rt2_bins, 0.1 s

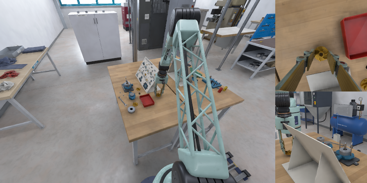R 809 -337 47, -1 1 -100, 35 94 1, 49. Camera 59 181 858, 70 -25 -66, -34 -94 0

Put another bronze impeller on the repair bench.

0 128 128 123 128 128 128 197
